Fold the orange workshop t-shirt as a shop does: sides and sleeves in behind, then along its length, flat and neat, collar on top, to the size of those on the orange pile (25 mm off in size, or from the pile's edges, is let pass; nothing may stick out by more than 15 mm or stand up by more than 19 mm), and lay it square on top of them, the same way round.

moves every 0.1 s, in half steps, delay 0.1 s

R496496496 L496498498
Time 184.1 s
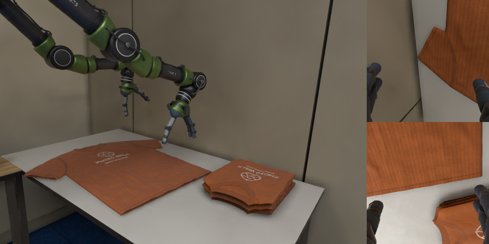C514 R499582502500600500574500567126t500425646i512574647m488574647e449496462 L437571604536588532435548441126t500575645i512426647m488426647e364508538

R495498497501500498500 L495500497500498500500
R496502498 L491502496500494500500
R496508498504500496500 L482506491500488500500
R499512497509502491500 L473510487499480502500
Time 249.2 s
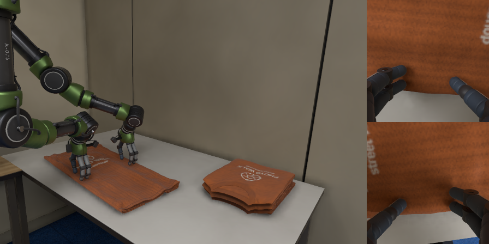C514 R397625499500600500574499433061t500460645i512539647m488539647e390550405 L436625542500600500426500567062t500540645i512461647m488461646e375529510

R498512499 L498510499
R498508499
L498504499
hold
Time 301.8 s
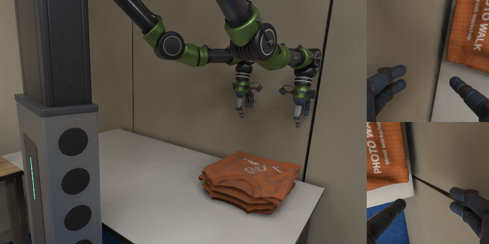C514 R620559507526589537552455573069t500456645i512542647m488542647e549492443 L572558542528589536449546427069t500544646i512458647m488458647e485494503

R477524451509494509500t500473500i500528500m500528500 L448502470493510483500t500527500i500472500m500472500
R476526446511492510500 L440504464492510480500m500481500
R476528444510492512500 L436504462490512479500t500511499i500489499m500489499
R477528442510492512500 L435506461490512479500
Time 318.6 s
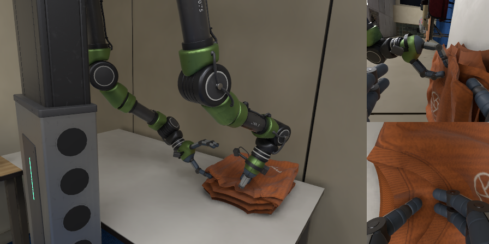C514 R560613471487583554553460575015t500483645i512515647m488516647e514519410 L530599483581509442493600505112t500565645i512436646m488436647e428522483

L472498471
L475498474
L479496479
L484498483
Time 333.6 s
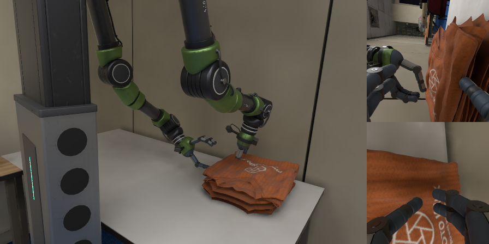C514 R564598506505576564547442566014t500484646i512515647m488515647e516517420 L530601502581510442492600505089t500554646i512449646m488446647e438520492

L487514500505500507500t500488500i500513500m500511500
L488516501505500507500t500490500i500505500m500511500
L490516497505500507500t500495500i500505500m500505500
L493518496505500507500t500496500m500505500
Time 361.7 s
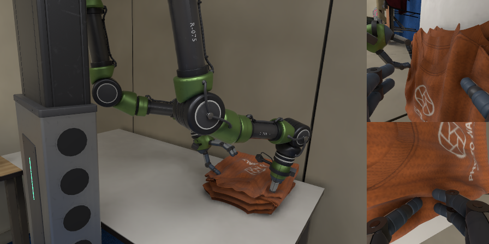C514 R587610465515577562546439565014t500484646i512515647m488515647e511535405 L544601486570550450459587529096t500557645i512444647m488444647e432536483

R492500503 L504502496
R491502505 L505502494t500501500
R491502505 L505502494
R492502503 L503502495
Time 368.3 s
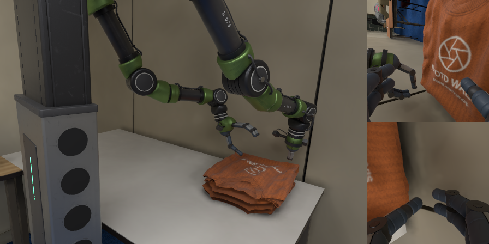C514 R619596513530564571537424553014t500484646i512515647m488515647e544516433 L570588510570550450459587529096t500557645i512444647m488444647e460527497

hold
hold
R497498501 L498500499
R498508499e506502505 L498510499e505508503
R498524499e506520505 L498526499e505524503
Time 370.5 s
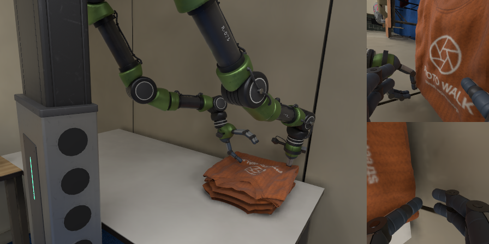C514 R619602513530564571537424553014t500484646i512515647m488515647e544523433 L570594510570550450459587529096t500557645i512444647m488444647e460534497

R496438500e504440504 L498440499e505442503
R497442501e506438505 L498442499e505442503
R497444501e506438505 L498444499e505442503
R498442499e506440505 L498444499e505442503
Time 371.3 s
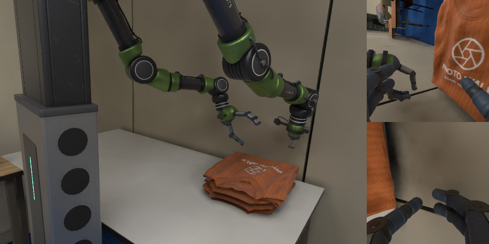C514 R619583513530564571537424553014t500484646i512515647m488515647e543505433 L570575509570550450459587529096t500557645i512444647m488444647e460516497

hold
L498496499
hold
hold
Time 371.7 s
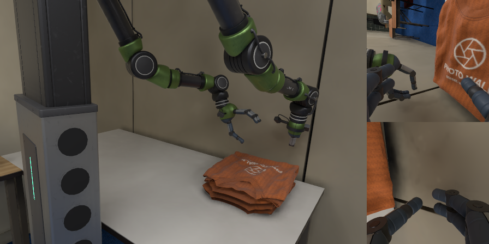C514 R619581513530564571537424553014t500484646i512515647m488515647e544501434 L570574510570550450459587529096t500557645i512444647m488444647e461512497

hold
R496496494499500502500t500494500i500506500m500505500 L493498496t500506500i500493500m500493500
R494496490498498504500t500486500i500515500m500514500 L489496495501500503500t500514500i500485500m500485500
R491494482497496505500t500479500i500522500m500522500 L479496492503500504500t500517500i500487501m500487501
R487494471498494508500t500474500i500527500m500527500 L472492488504500506500t500511500i500488499m500488499
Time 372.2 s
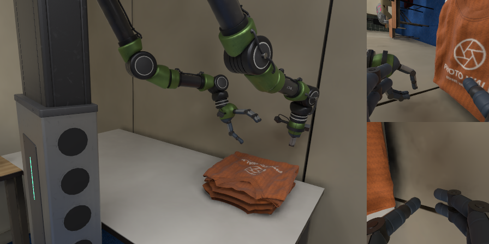C514 R619581512529564571538424553024t500479646i512519647m488519647e544501434 L569574509570550450459586529108t500563646i512438647m488438647e460512497

R482494460496492512500t500473500i500528500m500528500 L461494480507500508500t500505500
R477494448495490515500t500472500i500529500m500529500 L452490476508500511500
R474496440493488519500t500472500i500524500m500524500 L443490472509500513500t500501500
R473494433492488521500i500519500m500519500 L439488470509500513500
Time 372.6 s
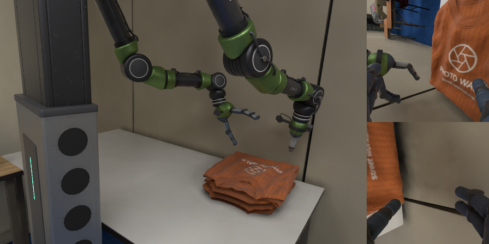C514 R617581507522567571540428556087t500447646i512551648m488551648e543503430 L564573507568555452455583532126t500575646i512427647m488427646e455515494

R472496430494488521500t500486499i500514499m500514499 L435488468511500514500
R472494430494488521500t500494499 L435488468511500514500
R471494432494488521500 L435488468510500516500
R471494432493488523500 L435488465510500516500
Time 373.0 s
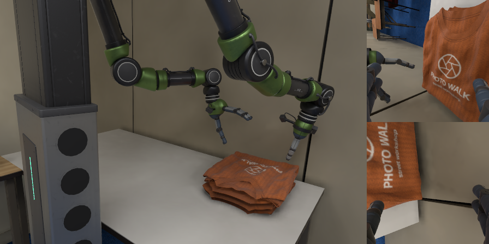C514 R612580495509572569544435562126t500426646i512573647m488573647e543505425 L554571502563563455448577537126t500575646i512426646m488426646e447518489

R469496431493488523500 L434488467510502516500
R472494430493490523500 L435490468511502514500
R472496430493490523500 L435490468511502514500
R474494431493490523500 L435490468511500514500
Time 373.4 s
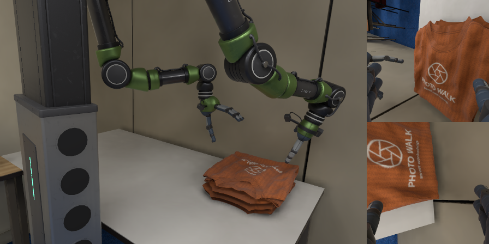C514 R607580484495575566548444567126t500425645i512574647m488574647e543506421 L543570497557572459442570542126t500575646i512426646m488426646e439520485

R472494435495490524500 L437488469509500513500
R474494440496492522500 L443490472509500513500
R477496448496494518500 L452492476507500512500
R481498457495494515500 L461494480506500510500
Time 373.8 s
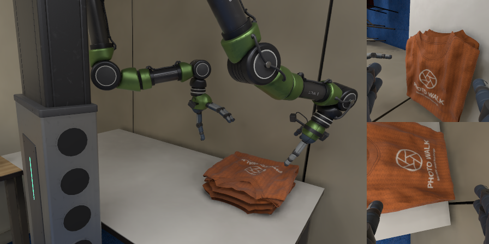C514 R603579473482575563551452571126t500425645i512574647m488574647e545506418 L533568491551578464436562545126t500575646i512426646m488426646e432521482

R486498471496496512500 L470496485
R492498480 L479496492503500504500
R494498490
hold
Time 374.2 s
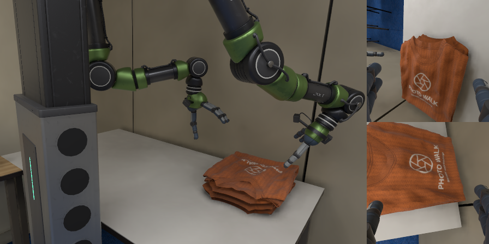C514 R600579467475575561553458573126t500425645i512574647m488574647e546506416 L527568489547581466434558547126t500575646i512426646m488426646e428522481

L496498498
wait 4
L496500500
hold
hold
L497498501
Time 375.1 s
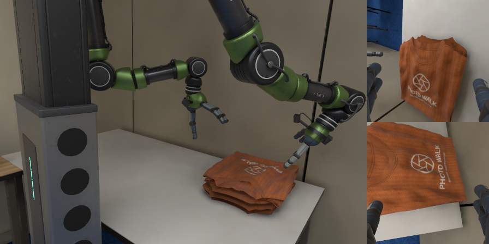C514 R600579466474575561553458574126t500425645i512574647m488574647e546506416 L526568489547582467433558547126t500575646i512426646m488426646e428522481

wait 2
R498498499t500509500i500492500m500492500 L497500501t500491500i500509500m500509500
R499498497t500512500i500488500m500488500 L497502501498500499500t500488500i500513500m500513500
R500500496500500496500t500512500i500489500m500489500 L496506503497500496500t500489500i500512500m500512500
R501500494501502494500t500511499i500490499m500490499 L496510504495500493500t500490500i500510500m500510500
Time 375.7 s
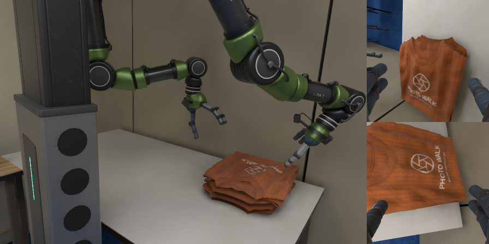C514 R600579466474575561553458574113t500434646i512564647m488564647e546506416 L527568489547582466433558547113t500566646i512436647m488436647e428522481

R503504490501504489500t500511500i500489500m500489500 L496514507494500490500t500496500i500505500m500505500
R504504487502506487500t500511500i500489500m500489500 L496518509491500487500t500497500i500504500m500504500
R505510485503506486500t500512500i500488500m500488500 L496522509489500486500t500497499
R505510485502506483500t500512500i500488500m500488500 L495526511488500483500t500494501i500505501m500505501
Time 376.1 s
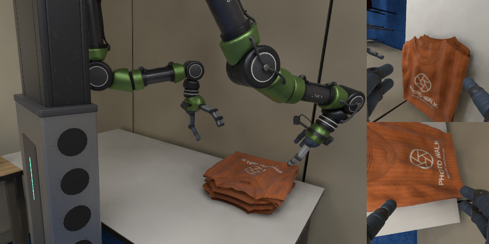C514 R601580465480576562552454572088t500447646i512552647m488552647e543508415 L527570490552577463437564545100t500560646i512443647m488443647e426522480

R505514485502506483500t500512500i500488500m500488500 L496528512488500483500t500499500i500501500m500501500
R505514485503506481500t500512500i500488500m500488500 L496528512488500483500t500494500i500505500m500506500
R504516484504508482500t500512500i500488500m500488500 L495530511488500483500t500501499i500499499m500499499
R503516486504508482500t500512500i500488500m500488500 L495530511488500483500m500498500
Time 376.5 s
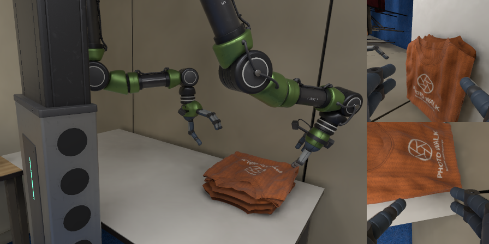C514 R603583462489576564550448570060t500461646i512538647m488538647e538511412 L527575492558569457444572540091t500555646i512447647m488447647e423522479

R503518486504508482500t500512500i500488500m500488500 L495530511489500481500i500497500
R502518487503508481500t500512500i500488500m500488500 L494528513489500481500
R500518487504508484500t500513500i500487500m500487500 L494530513488498483500
R499518488504510482500t500503500i500498500m500498500 L494530513488498483500
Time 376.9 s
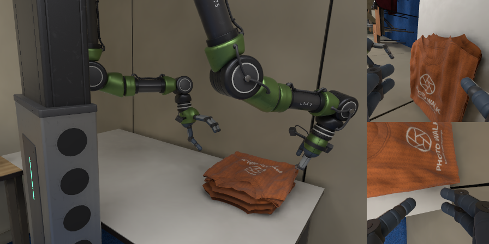C514 R604586460500575566547442566032t500476646i512525647m488525647e533514409 L526580493565560453452580535096t500557645i512444647m488444647e420522478

R498520490504510482500t500509497i500492498m500492498 L495532511488500483500
R495522491504510482500t500504500i500496500m500496500 L494532513488500483500
R495522491504510482500t500509497i500493498m500493498 L495532511488500483500
R494522490506510483500t500517493i500486495m500486495 L492530512488498483500
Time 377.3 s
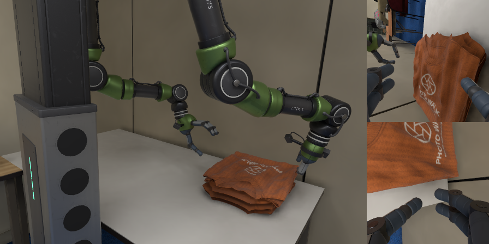C514 R604590458511573567545436562016t500484645i512517646m488517646e526517407 L526585495570550449459587529096t500557645i512444647m488444647e420522478

R493522492506510483500t500502500i500498500m500498500 L492530512488500483500
R495520493507510481500t500507497i500493498m500493498 L490528511488500483500
R493522492507510481500t500490505i500506503m500506503 L493528510488500483500
R495522493507510481500 L493528510488498483500
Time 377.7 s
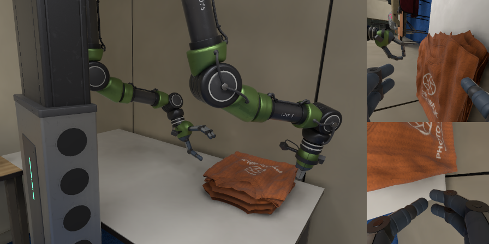C514 R604594457522569569541429558001t500492642i512510644m488510644e520519405 L525590497575539446468592522096t500557645i512444647m488444647e421522479

R493524492506510483500 L493530510488500483500
R493526492506510483500 L492530512488500483500
R491530491508512484500 L492532512488500483500
R491534491508512484500 L494532513490498484500
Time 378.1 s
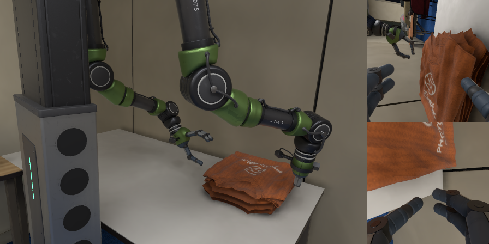C514 R604598456533564570537423553014t500484646i512515646m488515646e514520403 L524595499578527443478596516096t500557645i512444647m488444647e424522481

R491536491507510486500 L495534511491498487500
R489538490505508489500 L498532508494500490500
R487538494 L504526502496500494500
R487536498 L511520496
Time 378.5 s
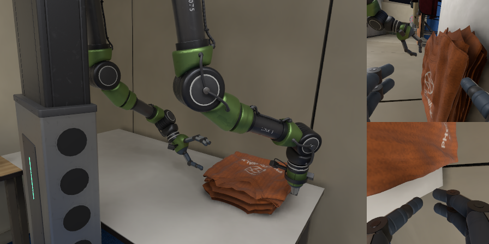C514 R602604455541558570534419547014t500484646i512515646m488515646e510521402 L524600501580518443485598510096t500557645i512444647m488444647e428522485

R487528503 L513514491
R487522505 L514510489
R489514504 L512506490
R492510503
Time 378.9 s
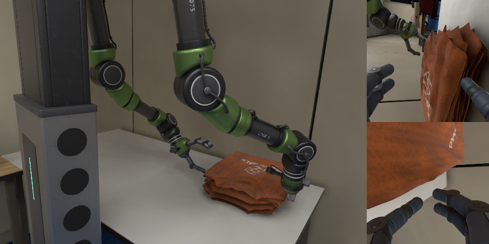C514 R601609455542558570534418547014t500484646i512515646m488515646e510521402 L526603500580517443486598510096t500557645i512444647m488444647e432521487

L504500497
hold
hold
hold
L499500497
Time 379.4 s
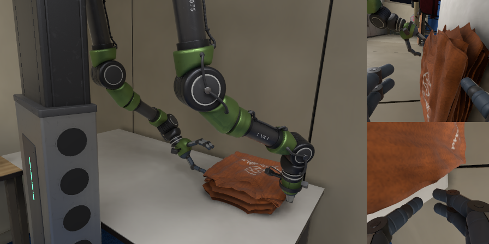C514 R600610455542558570534418547014t500484646i512515646m488515646e511521402 L527603499580518443486598510096t500557645i512444647m488444647e433521488

L499502497
L500506496
L502508496
R496500500 L505510494
L508510493
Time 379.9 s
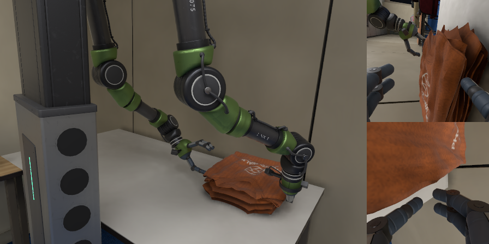C514 R600610455542558570534418547014t500484646i512515646m488515646e511521402 L528604499580517443486598510096t500557645i512444647m488444647e433521488

L510508489
R497500501 L511504487
R496498500 L512500488
R495498502 L512498488
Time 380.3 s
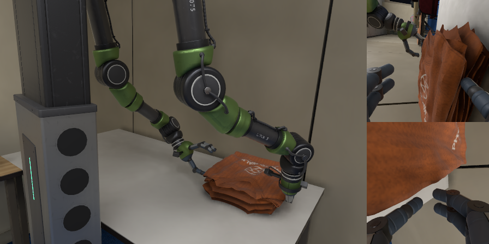C514 R600610455542558570534418547014t500484646i512515646m488515646e510521402 L530606497580517443486598510096t500557645i512444647m488444647e436520489

R495498502 L512494490
R494498504 L511492492
L507486495
R495498502 L504482496
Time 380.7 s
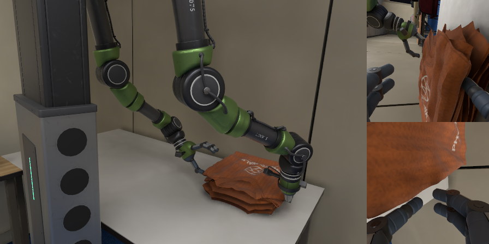C514 R599610456542558570534418547014t500484646i512515646m488515646e510521402 L532605495580518443486598510096t500557645i512444647m488444647e436520489

R495498502 L500480496
R495498502 L499480497
R492498503 L502482496
R491498505 L505482494
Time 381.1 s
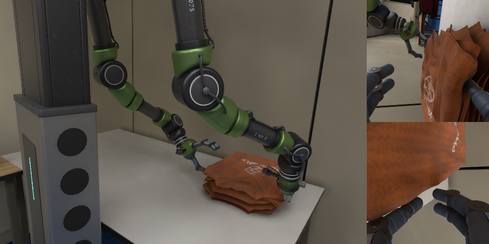C514 R598610456542558570534418547014t500484646i512515646m488515646e509521402 L532602495580518443486598510096t500557645i512444647m488444647e434521488

R488498505 L508484493
R488498507 L509486491
R488498507 L512488490
R487498509 L512492488
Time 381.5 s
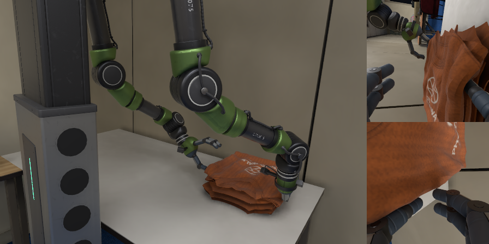C514 R597610457542558570534418547014t500484646i512515646m488515646e508521402 L534600494580518443486598510096t500557645i512444647m488444647e433521486

R485498508 L512494488
R485498508 L514496489
R485496508 L514496489
R487496509 L514498489
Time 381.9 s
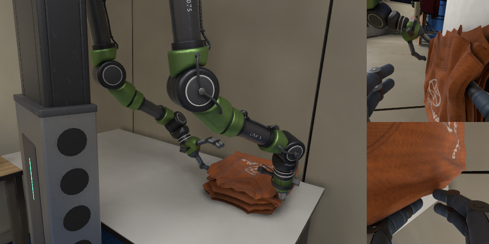C514 R595610459542558570534418547014t500484646i512515646m488515646e507521402 L536599492580518443486598510096t500557645i512444647m488444647e434521486

R487498509 L512498488
R488498507 L512498490
L508498493
R492498503 L505498494
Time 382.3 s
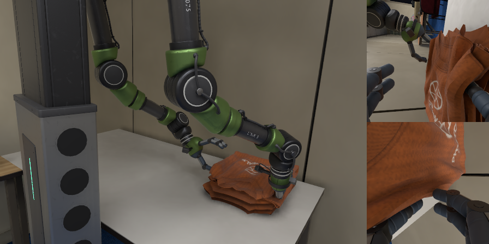C514 R593610460542558570534418547014t500484646i512515646m488515646e505521401 L539599490580518443486598510096t500557645i512444647m488444647e435521487

hold
hold
L498500499
hold
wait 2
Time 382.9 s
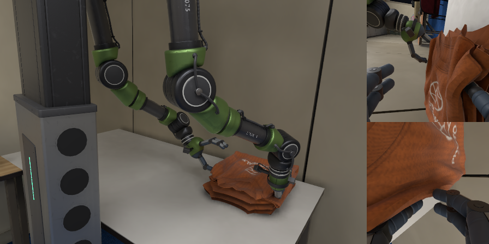C514 R592610461542558570534418547014t500484646i512515646m488515646e505522401 L539599490580518443486598510096t500557645i512444647m488444647e436521487

L496498498
L493498496
L487500491
L481500488t500500501
R499498497 L477500484
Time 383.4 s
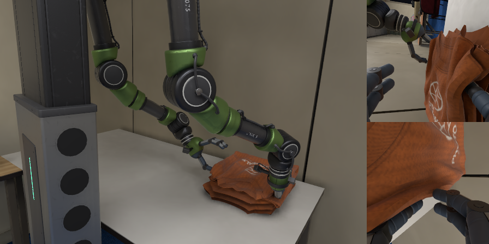C514 R592610461542558570534418547014t500484646i512515646m488515646e505522401 L539599490580518443486598510096t500557645i512444647m488444647e435521486

L476498481
R501498498 L473500478
L473500478
L474498476
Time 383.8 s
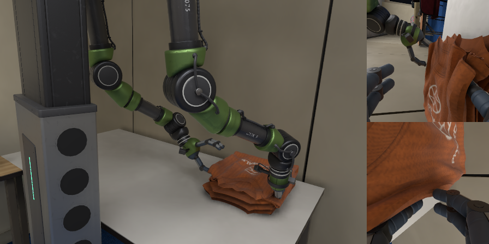C514 R593610461542558570534418547014t500484646i512515646m488515646e505522401 L535599487580518443486598510097t500557646i512444647m488444647e431521484

R499500497 L474498476t500500499
L474498476
L474498476
R501498498 L477498475
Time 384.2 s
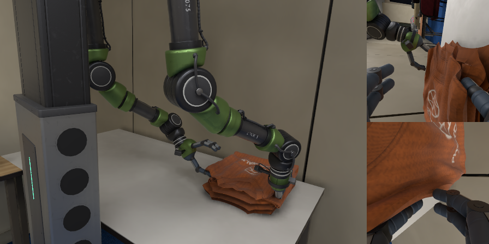C514 R593610460542558570534418547014t500484646i512515646m488515646e505522401 L531599483580518443486598510096t500557646i512444647m488444647e426522481

L477496475
L477496475
L477494475
L480492477
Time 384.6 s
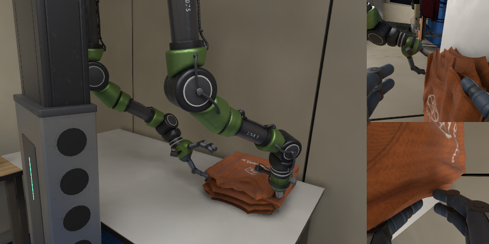C514 R593610460542558570534418547014t500484646i512515646m488515646e505521401 L527599479580518443486598510096t500557645i512444647m488444647e421522479

L481492480
L486492484
L490494488
hold
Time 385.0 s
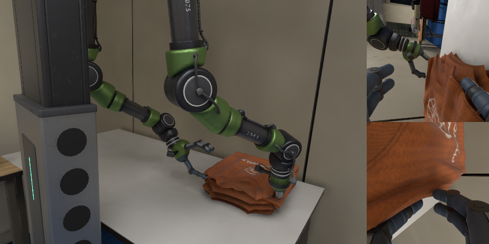C514 R593610460542558570534418547014t500484646i512515646m488515646e505521401 L524597475580518443486598510096t500557645i512444647m488444647e417522477

hold
hold
R497500496 L496498498
R495498493 L496496498501500503500
R491498487 L495490497503500504500
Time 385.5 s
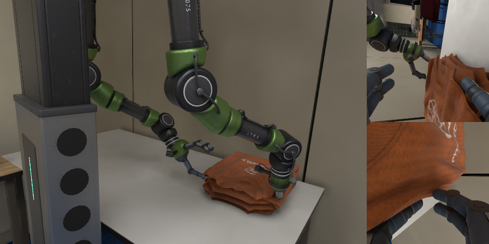C514 R593610460542558570534418547014t500484646i512515646m488515646e505521401 L524597475580518443486598510096t500557645i512444647m488444647e416522477

R485498481 L494486495504500506500
R481498475 L492480494505500507500
R478498471 L494478495506500510500
R478498469 L496474496510500512500
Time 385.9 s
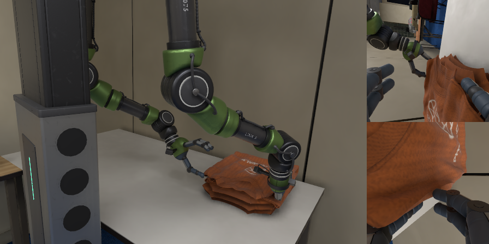C514 R591610458542558570534418547014t500484646i512515646m488515646e503522400 L523595474579521443483598512096t500557645i512444647m488444647e413522476

R478498469 L497472496511500514500
R478498469 L496470498510500516500
R476500468 L498470504512500517500
R478498469 L499468506513500518500
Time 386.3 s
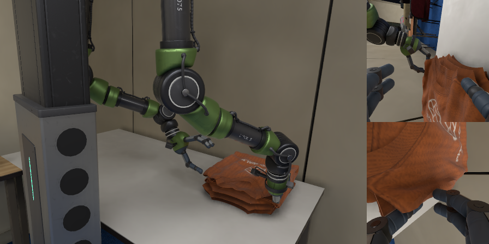C514 R588610452542558570534418547014t500484646i512515646m488515646e498522398 L523591474577530445475595517096t500557645i512444647m488444647e410521475

R477498471 L499468511515500519500
R480496472 L497470514514500521500
R482496473 L496470516514500521500
R483496476 L497472519514500521500
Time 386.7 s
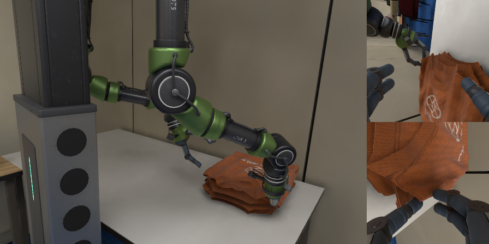C514 R584610447542558570534418547014t500484646i512515646m488515646e494522397 L522586475573543448465590525096t500557645i512444647m488444647e409521475

R485494477 L498472521515500519500
R486496479 L501474521513500518500
R488496483 L500478518512500517500
R493496488 L500484513507500512500
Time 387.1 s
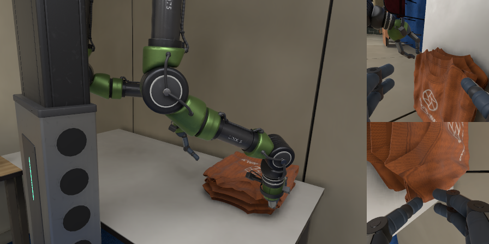C514 R582609444542558570534418547014t500484646i512515646m488515646e490522396 L522582479568555452455583532096t500557645i512444647m488444647e411521476

R493496492 L497488510507500508500
R496492496 L499490506504500506500
R497484496499498502500 L500488504504500506500
R503468495496496504500 L504482506506502510500
